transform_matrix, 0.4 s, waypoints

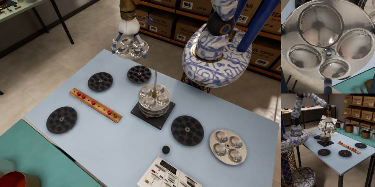R 331 -314 1067, 0 0 -100, 95 31 0, 142, tips 0 -85 144, 75 44 143, -74 42 143. Base. Camera 798 46 1515, -48 -33 -82, -53 85 -3
matrix: -0.311 0.950 0.003 0.331 0.950 0.311 -0.003 -0.314 -0.004 0.001 -1.000 1.067; gripper: 0.142; thumb: 0.000 -0.085 0.144; index: 0.075 0.044 0.143; middle: -0.074 0.042 0.143
base: 0.000 0.000 0.000

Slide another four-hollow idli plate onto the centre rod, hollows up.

matrix: -0.587 0.809 -0.005 0.374 0.809 0.587 0.006 -0.230 0.008 0.000 -1.000 1.108; gripper: 0.140; thumb: 0.000 -0.080 0.146; index: 0.066 0.038 0.147; middle: -0.066 0.038 0.146
